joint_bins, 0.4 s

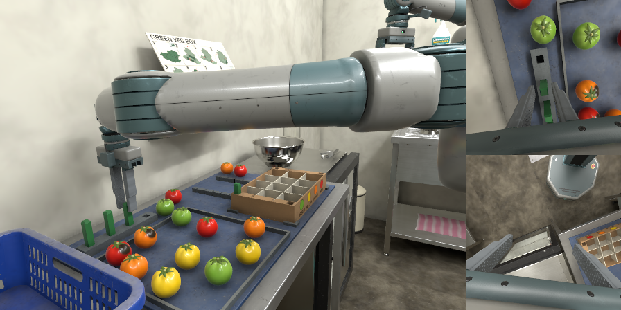R joints 124 49 -93 112 -60 102 -114, 490 -254 381, 0 0 -100, 0 100 0, 128. L joints 89 65 -94 66 -88 85 -59, 624 638 87, 0 -1 -100, -86 -51 0, 36. Torso joints 767. Base. Camera -190 709 405, 87 -43 -24, -45 -89 -5

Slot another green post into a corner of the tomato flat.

128 128 128 128 128 128 128 255 127 128 128 127 128 128 128 71 128 128 128 128
